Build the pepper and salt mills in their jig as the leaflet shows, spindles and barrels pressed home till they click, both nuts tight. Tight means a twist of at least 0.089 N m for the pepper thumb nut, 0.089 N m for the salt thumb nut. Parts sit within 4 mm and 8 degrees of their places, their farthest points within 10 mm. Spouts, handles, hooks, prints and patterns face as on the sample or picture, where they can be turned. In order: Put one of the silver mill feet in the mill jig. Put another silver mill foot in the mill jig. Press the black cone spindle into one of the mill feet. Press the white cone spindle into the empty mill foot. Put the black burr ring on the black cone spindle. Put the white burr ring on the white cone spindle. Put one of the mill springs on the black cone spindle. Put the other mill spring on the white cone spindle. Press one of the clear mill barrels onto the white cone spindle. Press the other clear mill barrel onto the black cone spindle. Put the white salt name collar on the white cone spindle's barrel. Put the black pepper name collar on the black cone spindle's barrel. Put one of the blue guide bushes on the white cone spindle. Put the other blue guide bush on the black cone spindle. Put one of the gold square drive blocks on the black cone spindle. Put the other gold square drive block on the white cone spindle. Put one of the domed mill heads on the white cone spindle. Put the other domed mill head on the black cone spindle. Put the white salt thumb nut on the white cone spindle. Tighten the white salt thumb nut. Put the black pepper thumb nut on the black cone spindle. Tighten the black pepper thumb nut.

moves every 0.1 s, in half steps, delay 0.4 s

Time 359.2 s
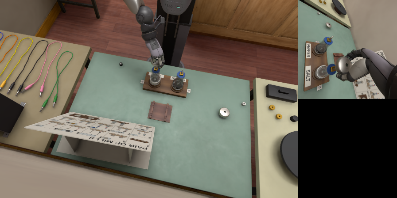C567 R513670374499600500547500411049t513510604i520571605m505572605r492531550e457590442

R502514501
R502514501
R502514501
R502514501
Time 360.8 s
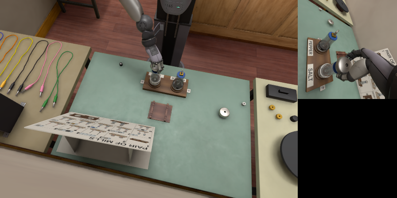C567 R513679374499600500546500411049t513510604i520571605m505572605r492531550e459591437

R502502501500524500500
R502504501500536500500
R502506501500544500500
R504504499500546500500
R504504499500548500500
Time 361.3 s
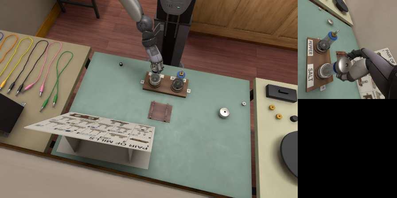C567 R513680374499600500545500411049t513510604i520571605m505572605r492531550e459592437

R502504499500548500500
R502502499499548502500
R502502499499546502500
R502502499500546500500
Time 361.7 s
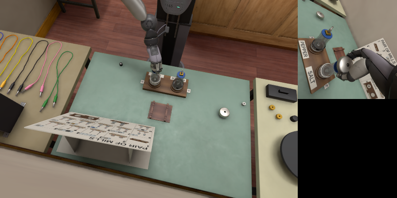C567 R513680374500600500523501403046t512511604i520569605m505570605r492531550e459593435

R502504499500546500500
R502504499500548500500
R502504499500548500500
R501502498500548500500
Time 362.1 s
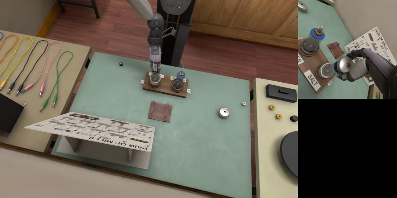C567 R513681374499600500497500400046t512511604i520569605m505570605r492531550e462593432

R501502498500548500500
R501502498499548502500
R501504498499548502500
R501504498500546500500
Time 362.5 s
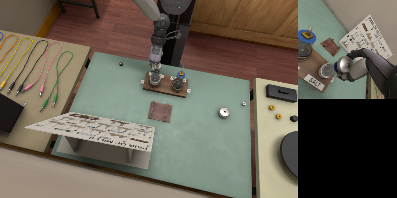C567 R513681374500600500471500404045t512511604i520569605m505570605r492531550e467592429

R501504498500546500500
R501502498500548500500
R501502498502548501500
R501502498502548501500
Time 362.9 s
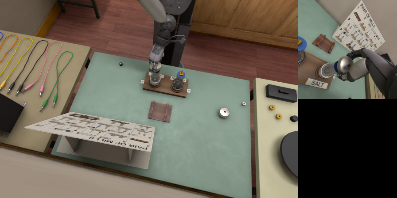C567 R513681374500600500447500415045t512511604i520568605m505570605r492531550e473591425

R502502501500546500500t501513497i499493499
R502502501500546500500
R502504501499546502500r500500501
R502504501500548500500
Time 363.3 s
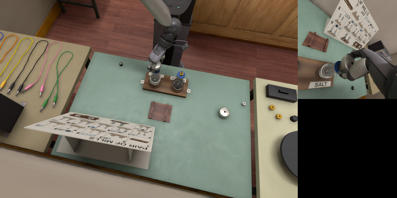C567 R513681374500600501427500432035t513518603i520565605m505566604r492531550e479592422

R502504501500548500500t500513497
R500504500500548500500m500495499
R500504500500546500500
R500504500500546500500
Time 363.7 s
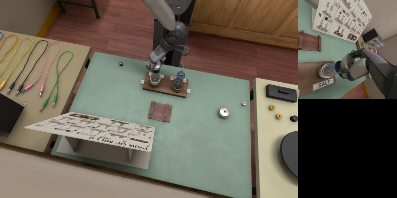C567 R513682374500600501412500453034t513518603i520564605m505566604r492531550e483593419

R501504502500546500500
R501506502500546500500
R499504502500538500500
Rr500500499
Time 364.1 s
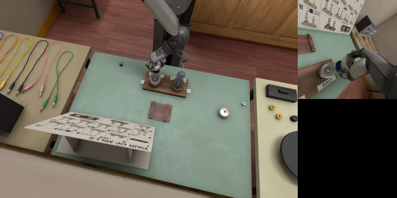C567 R513683373500600501403501477034t512518603i520564605m505566604r492531551e487596416

hold
Rr500500498
hold
Rr500499499
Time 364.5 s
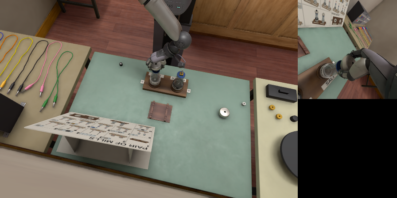C567 R513683373501600501400501501033t513519603i520564605m505565604r492531551e489598414

R501500502500496500500
R501500502500482500500
R501500504500468500500
R501500504500456500500
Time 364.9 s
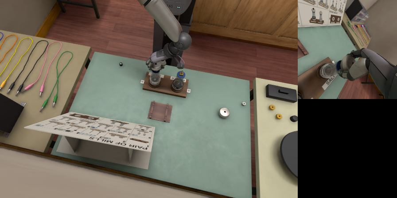C567 R513684373501600501400501504033t513519603i520564605m505565604r492531549e490599414

R501502504500450500500
R503502505500448500500
R503502505500452500500
R503500505500466500500
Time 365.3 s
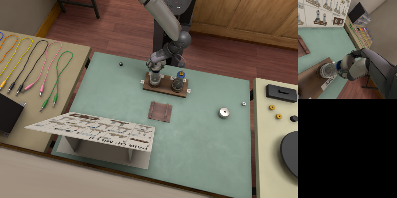C567 R513684373501600501400501494033t513519603i520564605m505565604r492530549e489598414

hold
hold
hold
Rr500501501
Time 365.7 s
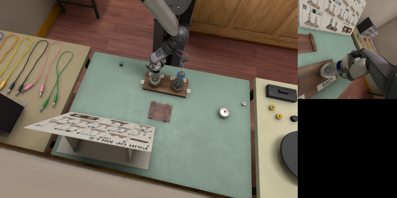C567 R514684373500600501405501468033t514519603i520564605m505565604r492530549e486596416

Rt499505499i500497500m500498500r500500501
Rt500499500i500501500m500501500r500499500
Rt500498500i500501500m500502500r500500499
Rt500497500i500502500m500503500r500500499
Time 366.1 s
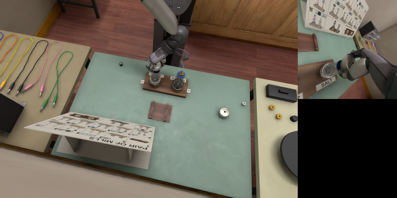C567 R514684373500600501407501463033t514519603i520564605m505565604r492530549e486595417

R501500502t500497500i500503500m500504500
Rt499489501i500509500m500508500r500501502
Rt499481501i499516500m500515500r500502503
Rt499483501m500512500r500502503
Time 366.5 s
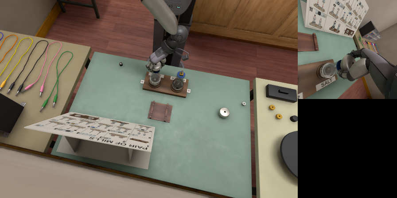C567 R514684374500600501407501463037t514517603i520566605m505567604r492530549e486595417

Ri500508500m500507500r500502503
Rr500502503
Rr500501503
Rr500501502
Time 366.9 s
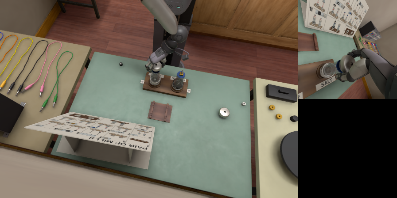C567 R514684374500600501407501463062t513503604i520578605m505578605r492531551e486596417

hold
hold
hold
hold
R500498500
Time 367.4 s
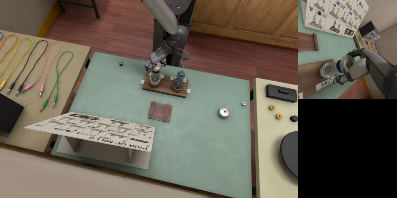C567 R514684374500600501407501463074t513496604i520583605m505582605r492534555e486596417

hold
R498500499
R500500500
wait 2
R501488502
R499476502
R499466502
R499466502
R499476502
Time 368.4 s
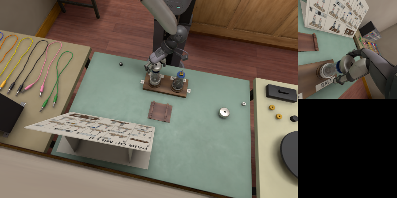C567 R513684374500600501407501463073t513496604i520583605m505582605r492534555e485596417

hold
hold
hold
hold
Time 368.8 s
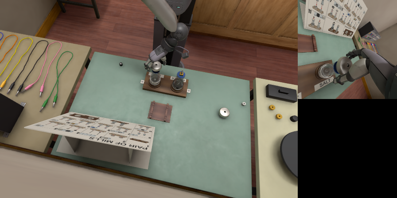C567 R513680374500600501407501463073t513496604i520583605m505582605r492534555e484594418

Rt500505500i500494500m500494500
hold
Rt500505500i500494500m500494500
Rt500505500i500494500m500495500
Rt500505500i500494500m500495500
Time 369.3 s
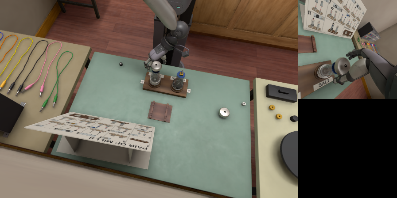C567 R513679374500600501407501463073t513497604i520583605m505582605r492534555e484593419

Rt500505500i500494500m500495500
Rt500505500i500494500m500495500
Rt500505500i500494500m500495500
Rt500499500i500499500m500495500
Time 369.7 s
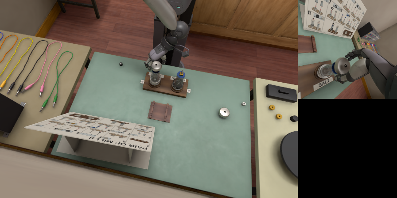C567 R513679374500600501407501463059t513503605i520574605m505574605r492534555e484593419

Rt500504500i500498500m500499500
Rt500512500i499495500m500496500r500500498
Rt501520498i499491500m500493499
Ri499491499m500492498r500500497
Rt501519497i499489499m500490498
Rr500500498
Rt501519497r500500498
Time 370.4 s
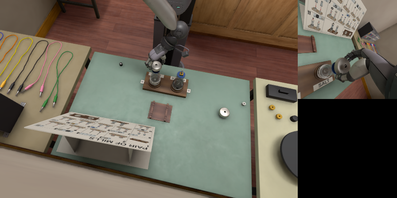C567 R513679374500600501407501463049t513507605i520569605m505569605r492534555e484593419

Rr500500498
hold
Rr500497500
Rr500498500
Rr500498500
Rr500498501
